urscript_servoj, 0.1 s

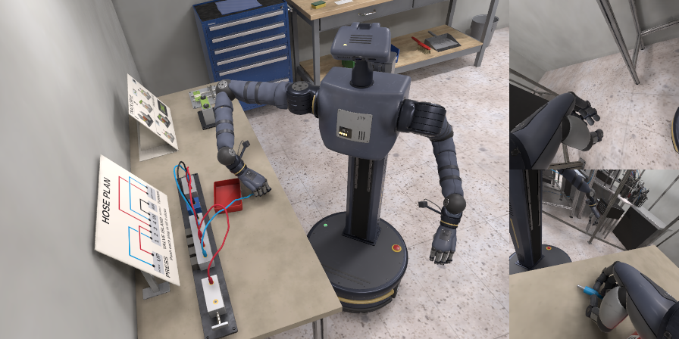R joints 89 89 -114 119 118 -58 -70, 309 -311 852, -16 1 -99, 8 100 0, 0, tips 18 35 105, 19 57 107, 7 43 72, -10 40 64, -21 39 58. L joints -51 5 27 120 44 -41 -31, 201 363 659, 0 0 -100, -100 -1 0, 15, tips 15 -32 124, 21 -62 125, 4 -62 126, -12 -63 122, -28 -65 109. Torso joints 672. Base. Camera 1201 335 1936, -61 -45 -66, -49 86 -13
servoj([1.5479, 1.5462, -1.9911, 2.0683, 2.0662, -1.0103, -1.2140]) # right
rq_move(254) # right
set_thumb([0.018, 0.035, 0.105]) # right
set_index([0.019, 0.057, 0.107]) # right
set_middle([0.007, 0.043, 0.072]) # right
set_ring([-0.010, 0.040, 0.064]) # right
set_little([-0.021, 0.039, 0.058]) # right
servoj([-0.8975, 0.0944, 0.4728, 2.0979, 0.7673, -0.7158, -0.5443]) # left
rq_move(215) # left
set_thumb([0.015, -0.032, 0.124]) # left
set_index([0.021, -0.062, 0.125]) # left
set_middle([0.004, -0.062, 0.126]) # left
set_ring([-0.012, -0.063, 0.122]) # left
set_little([-0.028, -0.065, 0.109]) # left
set_torso([0.672])
set_base([0.000, 0.000, 0.0000])

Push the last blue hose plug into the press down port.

servoj([1.5564, 1.5594, -1.9791, 2.0826, 2.0601, -1.0210, -1.2032]) # right
set_thumb([0.021, 0.057, 0.092]) # right
set_index([0.024, 0.036, 0.093]) # right
set_middle([0.007, 0.043, 0.069]) # right
set_ring([-0.010, 0.040, 0.061]) # right
set_little([-0.020, 0.039, 0.055]) # right
servoj([-0.8981, 0.0945, 0.4728, 2.0977, 0.7684, -0.7150, -0.5449]) # left
set_thumb([0.015, -0.031, 0.125]) # left
set_ring([-0.013, -0.063, 0.122]) # left
set_base([0.000, 0.000, -0.0001])
